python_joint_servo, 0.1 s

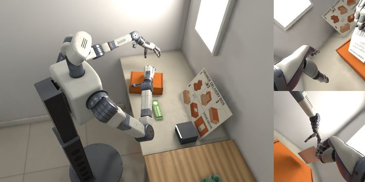R joints 31 17 -50 96 13 -17 7, 608 86 975, 65 44 -62, 31 59 75, 0, tips 15 41 124, 21 54 125, 4 50 125, -13 48 122, -27 50 110. L joints 59 28 -39 52 85 -58 -48, 745 220 959, 16 -21 -96, -65 71 -27, 96, tips 15 10 123, 21 -102 125, 4 -105 125, -13 -105 122, -28 -103 103. Torso joints 741. Base. Camera -204 -844 2113, 40 54 -74, 80 -60 0
right.servo_j([0.542, 0.294, -0.868, 1.672, 0.232, -0.292, 0.116])
right.gripper.move(0.000)
right.move_thumb(0.015, 0.041, 0.124)
right.move_index(0.021, 0.054, 0.125)
right.move_middle(0.004, 0.050, 0.125)
right.move_ring(-0.013, 0.048, 0.122)
right.move_little(-0.027, 0.050, 0.110)
left.servo_j([1.022, 0.496, -0.677, 0.904, 1.477, -1.018, -0.843])
left.gripper.move(0.096)
left.move_thumb(0.015, 0.010, 0.123)
left.move_index(0.021, -0.102, 0.125)
left.move_middle(0.004, -0.105, 0.125)
left.move_ring(-0.013, -0.105, 0.122)
left.move_little(-0.028, -0.103, 0.103)
torso.move(0.741)
base.move(0.000, 0.000, 0.000)

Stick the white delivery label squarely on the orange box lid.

right.servo_j([0.571, 0.311, -0.912, 1.635, 0.241, -0.240, 0.098])
right.move_thumb(0.014, 0.048, 0.122)
right.move_index(0.021, 0.049, 0.123)
right.move_middle(0.004, 0.045, 0.122)
right.move_ring(-0.013, 0.049, 0.122)
right.move_little(-0.027, 0.049, 0.110)
left.servo_j([1.023, 0.495, -0.677, 0.903, 1.477, -1.018, -0.843])
left.move_index(0.021, -0.104, 0.125)
